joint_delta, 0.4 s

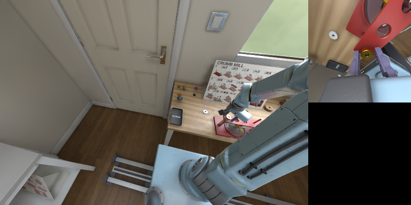R joints 35 17 14 129 -18 40 18, 402 -144 133, 1 -1 -100, -68 -73 0, 34. Torso joints 462. Base. Camera 12 202 660, 58 14 -80, 23 -97 0

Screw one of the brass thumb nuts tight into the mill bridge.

R624499642522430503055500 T499
